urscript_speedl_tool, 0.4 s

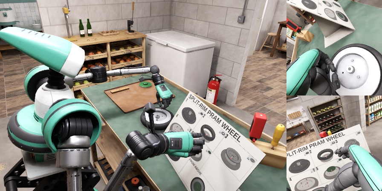R 138 465 554, 23 56 79, 97 -9 -22, 96, tips 15 -12 123, 21 106 124, 4 106 125, -13 107 122, -28 104 102. L 110 631 995, 0 100 -1, -51 1 86, 0, tips 17 -35 106, 19 -53 108, 7 -44 69, -10 -41 61, -21 -40 55. Base. Camera 1523, 0 48 88, 100 0 0

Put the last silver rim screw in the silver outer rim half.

speedl(in_tool([0.000, 0.000, 0.000, 0.00, 0.00, 0.00]), a=5) # right
rq_move(0) # right
set_thumb([0.000, 0.000, 0.000]) # right
set_index([0.000, 0.000, 0.000]) # right
set_middle([0.000, 0.000, 0.000]) # right
set_ring([0.000, 0.000, 0.000]) # right
set_little([0.000, 0.000, 0.000]) # right
speedl(in_tool([-0.003, -0.038, 0.075, -0.02, 0.00, 0.19]), a=5) # left
rq_move(255) # left
set_thumb([0.000, 0.000, 0.000]) # left
set_index([0.000, 0.000, 0.000]) # left
set_middle([0.000, 0.000, 0.000]) # left
set_ring([0.000, 0.000, 0.000]) # left
set_little([0.000, 0.000, 0.000]) # left
set_base([0.000, 0.000, 0.000])
